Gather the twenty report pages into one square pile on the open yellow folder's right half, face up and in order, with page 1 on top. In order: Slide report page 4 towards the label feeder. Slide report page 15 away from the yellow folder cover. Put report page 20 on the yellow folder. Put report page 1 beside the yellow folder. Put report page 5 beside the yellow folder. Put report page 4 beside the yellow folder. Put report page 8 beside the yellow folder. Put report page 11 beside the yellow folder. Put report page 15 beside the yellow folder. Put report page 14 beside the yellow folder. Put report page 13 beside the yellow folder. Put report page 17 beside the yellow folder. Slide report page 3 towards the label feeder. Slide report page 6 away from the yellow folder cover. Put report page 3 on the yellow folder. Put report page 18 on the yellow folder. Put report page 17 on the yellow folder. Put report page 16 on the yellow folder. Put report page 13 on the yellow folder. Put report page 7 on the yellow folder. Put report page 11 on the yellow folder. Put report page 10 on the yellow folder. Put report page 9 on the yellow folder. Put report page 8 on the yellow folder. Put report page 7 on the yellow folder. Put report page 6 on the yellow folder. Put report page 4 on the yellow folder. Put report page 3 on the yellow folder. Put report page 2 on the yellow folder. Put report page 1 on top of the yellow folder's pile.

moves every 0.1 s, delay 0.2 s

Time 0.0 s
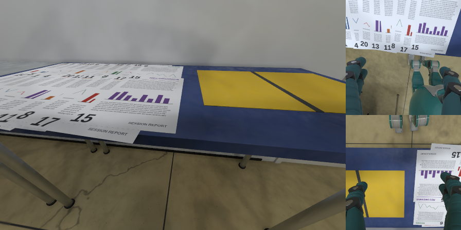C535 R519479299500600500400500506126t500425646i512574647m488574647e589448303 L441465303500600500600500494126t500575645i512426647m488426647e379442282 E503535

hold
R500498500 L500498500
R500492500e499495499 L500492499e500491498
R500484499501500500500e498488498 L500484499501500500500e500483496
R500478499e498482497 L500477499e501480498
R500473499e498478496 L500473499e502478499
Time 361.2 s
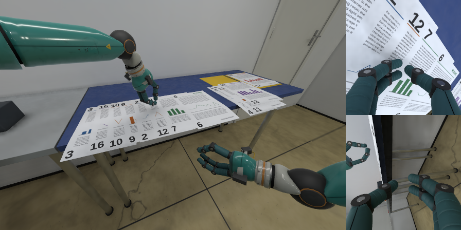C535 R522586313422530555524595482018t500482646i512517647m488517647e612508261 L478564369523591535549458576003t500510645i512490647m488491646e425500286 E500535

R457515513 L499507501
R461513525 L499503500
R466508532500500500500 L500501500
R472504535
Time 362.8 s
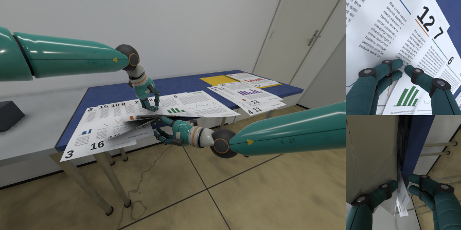C535 R484573332419526553522597486018t500482646i512517647m488517647e587513276 L479570369522591535549458576002t500510645i512491646m488491647e428503286 E500535

R492501496 Lm500498501
R498500499
hold
hold
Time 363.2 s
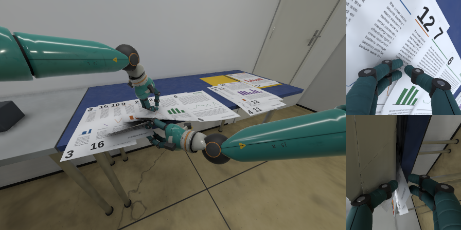C535 R479574329419526553522597486018t500482646i512517647m488517647e584516275 L479570369522591536549458576003t500510645i512491646m488491646e428503286 E500535

hold
Li500497501
hold
Rt500505500i500495500m500495500 L498498500
L495491499
Rt500505500i500495500m500495500 L483486496
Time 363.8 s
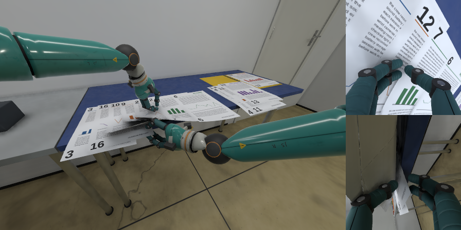C535 R479574329419526553522597486018t500482646i512517647m488517647e584516275 L479570369523591535549458576003t500510645i512491647m488490647e428503286 E500535

Rt500505500i500495500m500495500 L466486492500497499500i500501500m500501500
Rt500505500i500495500m500495500 L454489489500495499500i500502499
Rt500505500i500495500m500495500 L451491488500495500500
Rt500505500i500494500m500495500 L452493489500495500500
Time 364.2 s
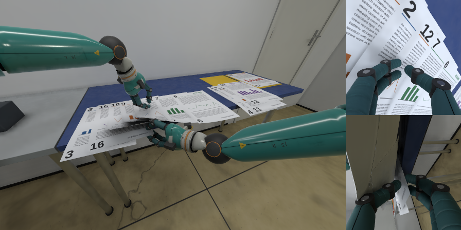C535 R479574330419526553522597486005t500489646i512510647m488511647e584516275 L468564367522591536547458578004t500510645i512489647m488490647e419502284 E500535

Rt500505500i500494500m500495500 L452496489499495500500
Rt500506500i500494500m500494500 L452499489499495500500
Rt500507499i500494499m500493499 L451502489500495500500
Rt500506497i500495498m500496498 L451505488500495500500
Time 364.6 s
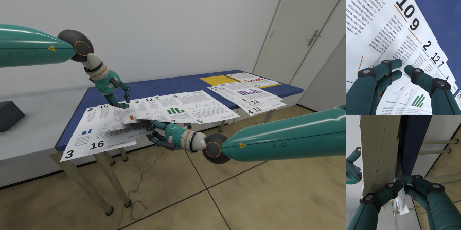C535 R479574329419526553522597486000t500492647i512506648m488507648e584516275 L447562362519591538540458581003t500510645i512490646m488490647e401500276 E500535

Rt500508496i500493497m500494497 L452507489500495500500
L452510489500494500500
Rt500508497 L452513489500494500500
L461514491500496500500
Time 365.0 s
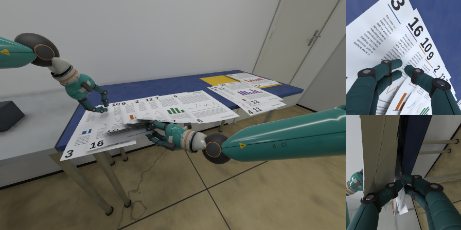C535 R479574330419526553522597486000t500492647i512505648m488506648e584516275 L425564357516591540534457584003t500510645i512490646m488490647e388499267 E500535

L477515495
L490511503
L493506513500499500500
L492503519500498500500m500499500
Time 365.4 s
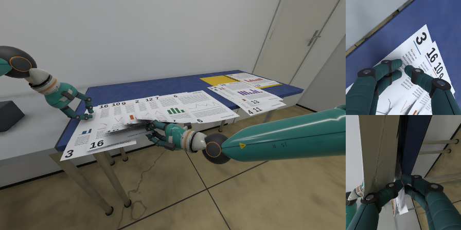C535 R479574330419526553522597486000t500492647i512505648m488506648e584516275 L411570354514590540530457586003t500510645i512490646m488491647e383500260 E500535

L492502520499498500500i500499501
L492502521499498501500
L492501521500498501500i500497502m500497501
L496498516500498500500
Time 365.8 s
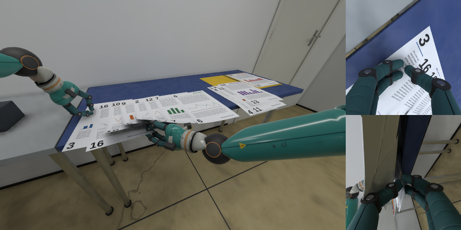C535 R479574329419526553522597486000t500492647i512505648m488506648e584516275 L407570361513591540527458586001t500510645i512493646m488492646e387500265 E500535

L503492508
L518486503501501500500i500497501
L537485501501504501500i500499500m500500501
L549488501500506501500i500500499m500501500
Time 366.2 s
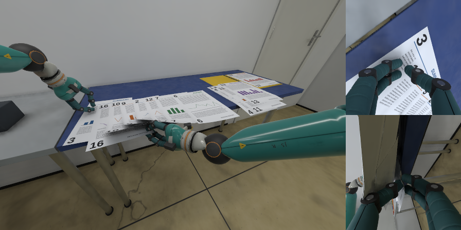C535 R479574329419526553522597486000t500492647i512505648m488506648e584516275 L407568367512591540526458587004t500510645i512490647m488490647e393499270 E500535

L553490502499506500500i500501499
L553492502500506500500
L553494502500506500500
L552497502500506500500
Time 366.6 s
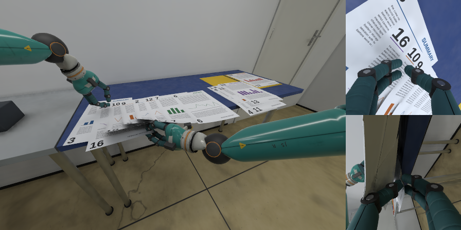C535 R479574330419526553522597486000t500492647i512505648m488506648e584516275 L428563368515591539533458584003t500510645i512490646m488490647e396498274 E500535

L553500502500507500500
L552504501500507500500
L553507501500506499500
L552509502500506499500
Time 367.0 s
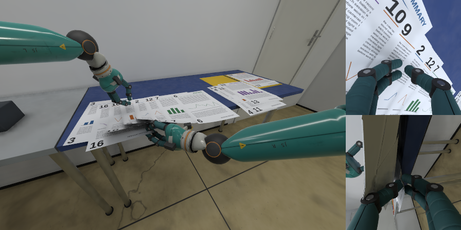C535 R479574330419526553522597486000t500492647i512505648m488506648e584516275 L452562369519591538542458580003t500510645i512490646m488490647e406499280 E500535

L552511502500506500500
L542512502500505500500
L524514501
L509512500
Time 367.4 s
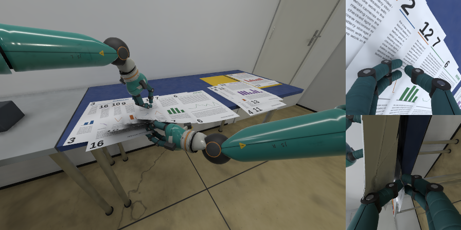C535 R479574330419526553522597486000t500492647i512505648m488506648e584516275 L475566369523591536549458576003t500510645i512490646m488490647e421501285 E500535

hold
hold
hold
R505498487 Li500499501m500499500
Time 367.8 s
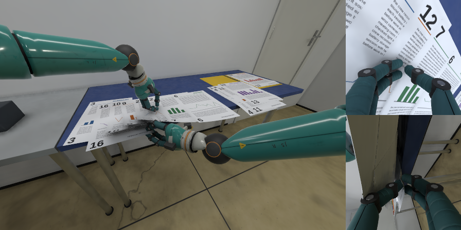C535 R479574330419526553522597486000t500492647i512505648m488506648e584516275 L479570369523591535549458576002t500510645i512491646m488491646e428502286 E500535

R510495474
R513495470e521495494 L500501500
R511495472 L500500501i500498501
R506497484 L498494501m500498501
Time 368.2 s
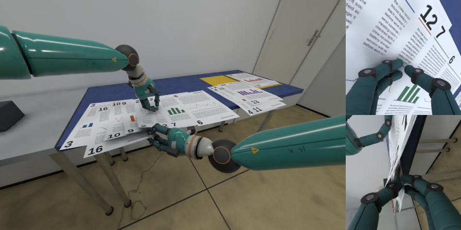C535 R482572322419526553522597486000t500492647i512505648m488506648e588516273 L479570369523591535549458576002t500510645i512492646m488491646e428502286 E500535

R502502495 L495488502500499500500
R500507500 L484486506501493500500m500499500
R500512499 L475489508501487500500e486499497
R500513499 L469492509501484500500i500501500m500501500
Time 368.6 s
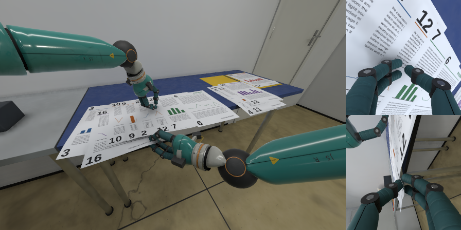C535 R485572316419526553522597486000t500492647i512505648m488506648e593515271 L477567370522591536548457577003t500510645i512490647m488490647e427501286 E500535

R500512500 L469494510501483499500
L470496511501484499500
R500502500 L470500510501484500500
L470503510501484500500
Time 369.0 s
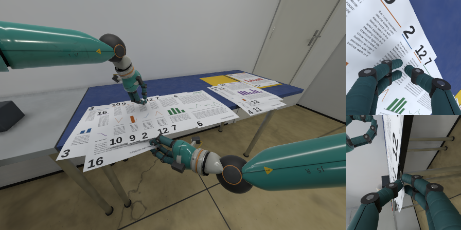C535 R485577316419526553521597486000t500492647i512505648m488506648e591518270 L464563374514590542528456585003t500510645i512491647m488490647e421500285 E500535

L470506510501484500500
L470509511502483500500
L472510510502485500500
L482513506501491500500
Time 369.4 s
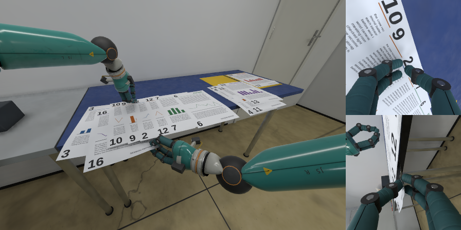C535 R485577316419526553521597486000t500492647i512505648m488506648e591518269 L450565379503589546506454589003t500510645i512491647m488491647e419500285 E500535

L492514503
L497509501
Li500499500
R500501500 Lm500499500
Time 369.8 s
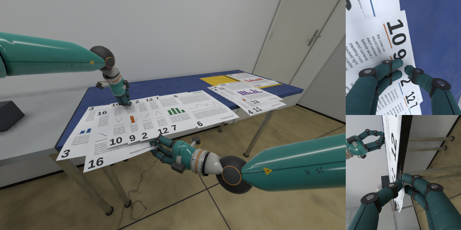C535 R485577316419526553521597486000t500492647i512505648m488506648e591518269 L443570381498588547495453588002t500510645i512492646m488492646e421501285 E500535

L500502500m500498500
R501501497 Li500497501
R508505479503500504500
R516508460506500509500
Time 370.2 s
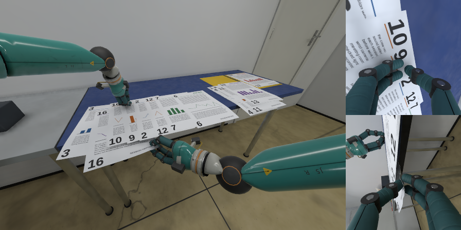C535 R485577316419526553521597486000t500492647i512505648m488506648e591518269 L443570381498588547495453588001t500510645i512492646m488492646e421502285 E500535

R519509450506500509500 Li500496501m500497501
R519508449504500506500e516511475
R519507449503500504500 Li500495502m500497502
R518506451502499503500 Lm500497502
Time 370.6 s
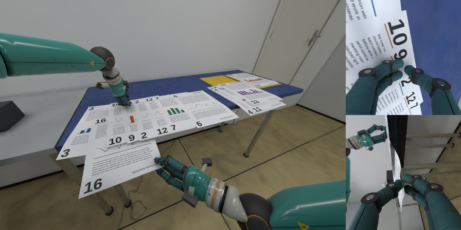C535 R491580299417514554511599493000t500492647i512505648m488506648e596524260 L443570382497588547495453588002t500510645i512492646m488492646e421502285 E500535

R518504450501499502500
R518499452
R520494457500500500500 Lm500497501
R522488468e522490486
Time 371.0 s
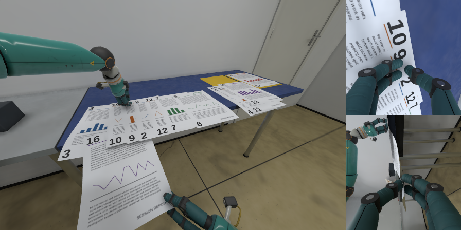C535 R500582276416509554508600495000t500493647i512505648m488506648e604527249 L443570382498588547495453588002t500510645i512491646m488491647e422501285 E500535

R526478484499500498500e528477495 Li500495502
R530468501498500497500e533465501
R532462511498500497500e534456503
R533461514498500497500e532451502
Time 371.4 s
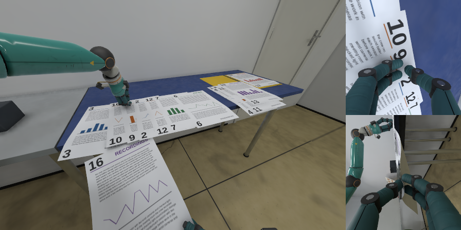C535 R511575265417512555510599494000t500493647i512505648m488506648e615522242 L443570382498588547495453588002t500510645i512491646m488491646e421501285 E500535

R531460516498500498500e527450501
R529460518499500499500e523450499 Li500495502m500497501
R528460520e520451496
R528460522e516450493 L500502499
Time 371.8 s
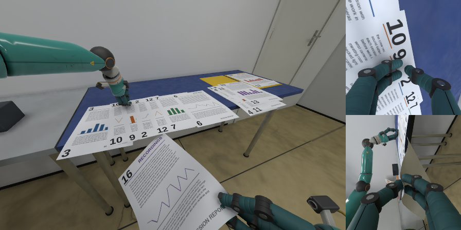C535 R525557272418518554515598490000t500493647i512505648m488506648e629501243 L443570382498588547495453588003t500510645i512491646m488491647e422501285 E500535

R528459522e513449490 L500497499
R527458522 L500489499
R526461522500501501500 L502475499500501500500i500499500m500501500
R526461524501502501500 L504461499500502500500i500503499
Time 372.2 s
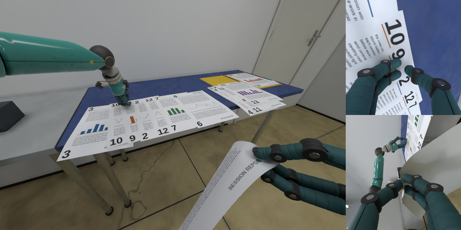C535 R538539281418518554515598490000t500493647i512505648m488506648e637478239 L443569381497588547496453588005t500510645i512488648m488489647e421501285 E500535

R525461527501502500500 L511468494499506500500m500502499
R524463529500503500500 L518482490498511500500i500503499
R523464530500504501500 L524491488498514500500
R522463530500503501500 L528494487499515500500
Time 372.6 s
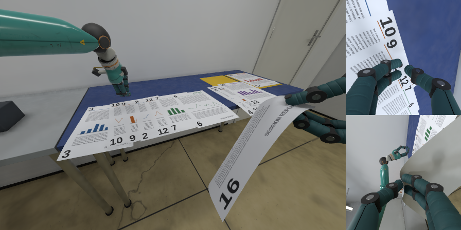C535 R549522292419518557515598490000t500493647i512505648m488506648e639459231 L446556380501589547501453588004t500511645i512489647m488490647e415497285 E500535

R522464532500503501500 L529497486499516501500
R520465534500504501500 L529497486499517501500
R516466537500504500500 L529497486498517500500
R513467539500505500500 L529497486498516500500
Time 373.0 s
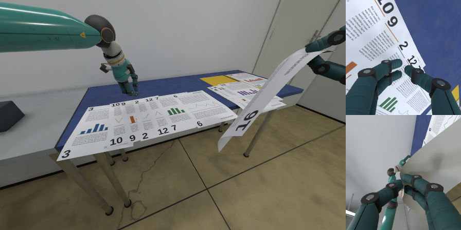C535 R559506306422517561514598489000t500493647i512505648m488506648e639449224 L459553374510589544523455587003t500511645i512490647m488490646e414496285 E500535

R511468541500505501500 L529497486499516500500
R509471541500504501500 L527497487499515500500
R501478543500504500500 L517498492499510500500
R493486546500503500500
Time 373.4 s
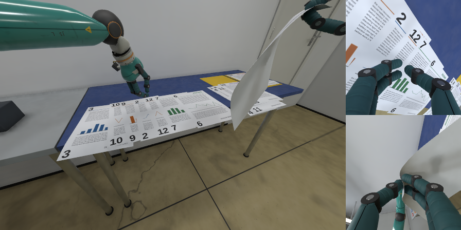C535 R565492324426517565513599489000t500493647i512505648m488506648e638447225 L472552368520590538543457579003t500511645i512490647m488490646e415496285 E500535

R485494547500503500500e490509542
R480498548
R478499548500502500500
R478500549500503500500
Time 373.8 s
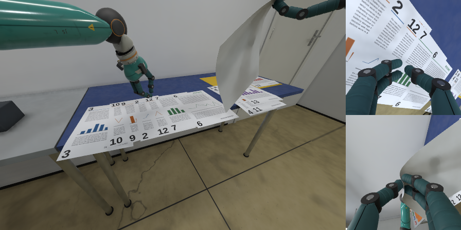C535 R560487345429517568513598488000t500493647i512505648m488506648e635450239 L475551366522591536548458577003t500511645i512490647m488490646e417496286 E500535

R478501548
R478501548500502500500
R478501548500502501500
R478501548500502501500
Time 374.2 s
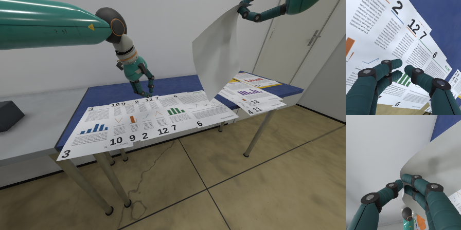C535 R550486366431517570512598488000t500493647i512505648m488506648e626454259 L475551366522591536548458577003t500511645i512490647m488490646e416496286 E500535

R478501549500503500500
R480501545
R488501527
R496501509
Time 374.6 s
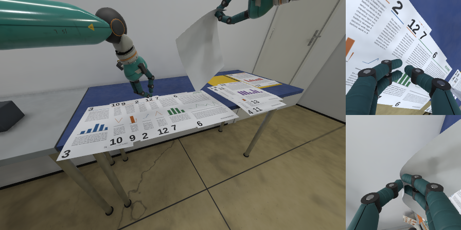C535 R541486388433517572512599488000t500493647i512505648m488506648e610455277 L475551366522591536548458577003t500511645i512490647m488490646e416496286 E500535

hold
R501501499500501500500
hold
hold
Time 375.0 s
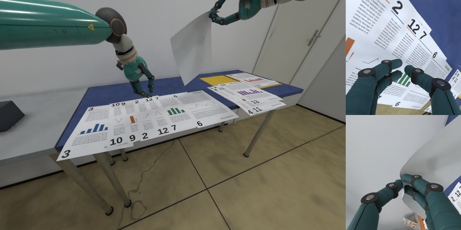C535 R539486392433517572512599488000t500493647i512505648m488506648e602455282 L475551366522591536548458577003t500511645i512490647m488490646e416496286 E500535

hold
hold
R501501500
R501501500
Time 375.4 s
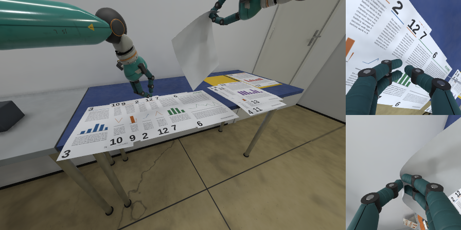C535 R539486392433517573512599488000t500493647i512505648m488506648e603455282 L475551366522591536548458577003t500511645i512490647m488490646e417496286 E500535

R501500500
hold
hold
hold
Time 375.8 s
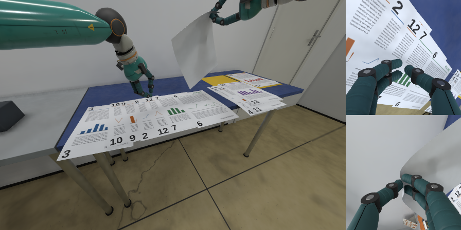C535 R539487392433517573512599488000t500493647i512505648m488506648e603455282 L475551366522591536548458577003t500511645i512490647m488490646e417496286 E500535

hold
hold
hold
hold
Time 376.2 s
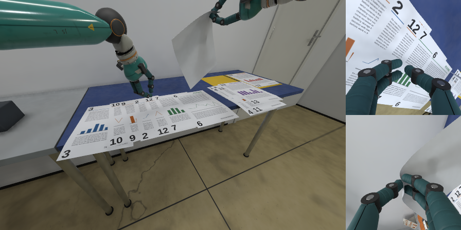C535 R539487392433517573512599488000t500493647i512505648m488506648e603455282 L475551366522591536548458577003t500511645i512490647m488490646e417496286 E500535

B501499500
B502497501
B503494502
B504492502
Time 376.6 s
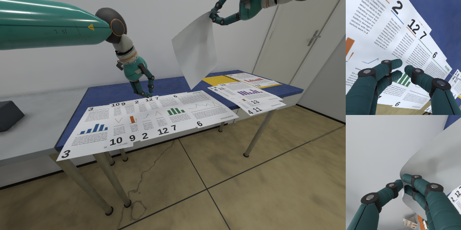C535 R539486392433517573512599488000t500493647i512505648m488506648e603455282 L475551366522591536548457577003t500511645i512490647m488490646e417496286 E500535

B506490502
B507487503
B508485504
B510483504
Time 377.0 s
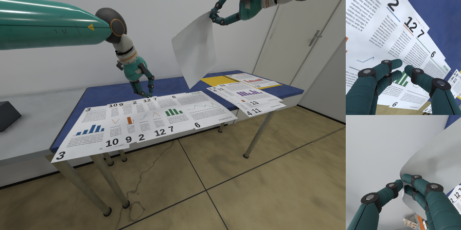C535 R539486392433517573512599488000t500493647i512505648m488506648e602455282 L475551366522591536548457577003t500511645i512490647m488490646e416496286 E500535

B511481504
B512479505
B513477506
B515475506
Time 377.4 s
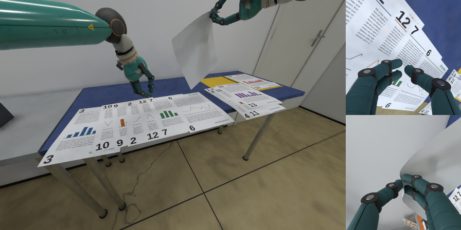C535 R539487392433517573512599488000t500493647i512505648m488506648e602455281 L475551366522591536548458577003t500511645i512490647m488490646e416496285 E500535

B516473506
B516472507
B517470508
B518469508
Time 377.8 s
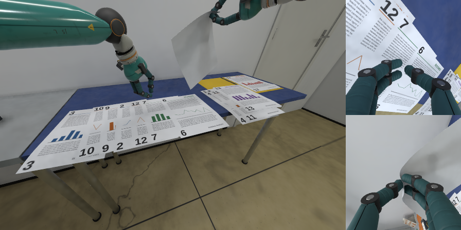C535 R539487392433517573512599488000t500493647i512505648m488506648e602455281 L475551366522591536548458577003t500511645i512490647m488490646e415496285 E500535

B519467508
B520466508
B520465508
B521464509
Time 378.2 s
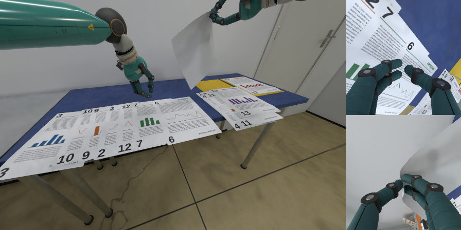C535 R539487392433517573512599488000t500493647i512505648m488506648e601455281 L475551366522591536548458577003t500511645i512490647m488490646e415496285 E500535

B521463509
B522462509
B523461509
B523461510
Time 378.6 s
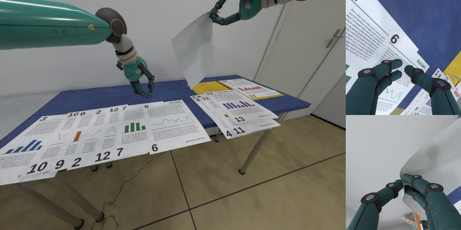C535 R539486392433517573512599488000t500493647i512505648m488506648e601455281 L475551366522591536548458577003t500511645i512490647m488490646e415496285 E500535

B523461510
B522461510
B522461509
B523460509
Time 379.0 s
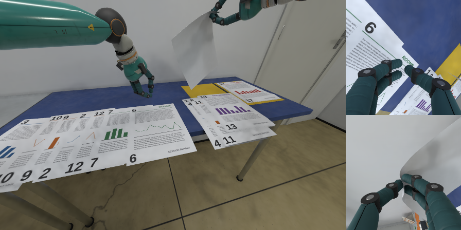C535 R539487392433517573512599488000t500493647i512505648m488506648e601455280 L475551366522591536548458577003t500511645i512490647m488490646e415496285 E500535

B523461509
B522461510
B521463509
B521463509
